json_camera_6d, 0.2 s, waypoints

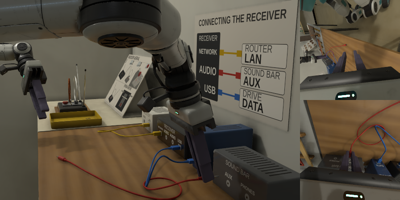R 119 158 702, 28 93 25, -28 -17 94, 10. L -344 38 1052, 42 80 -44, -42 59 69, 30. Camera 338, 0 -98 -18
{"right": {"position": [0.119, 0.158, 0.702], "rotation": [-0.918, 0.335, -0.215, -0.283, -0.171, 0.944], "gripper": 0.010}, "left": {"position": [-0.344, 0.038, 1.052], "rotation": [-0.809, 0.105, -0.578, -0.415, 0.595, 0.688], "gripper": 0.030}}

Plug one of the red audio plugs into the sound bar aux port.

{"right": {"position": [0.129, 0.175, 0.707], "rotation": [-0.905, 0.340, -0.258, -0.326, -0.162, 0.931], "gripper": 0.000}, "left": {"position": [-0.343, 0.038, 1.052], "rotation": [-0.808, 0.104, -0.579, -0.416, 0.595, 0.688], "gripper": 0.030}}
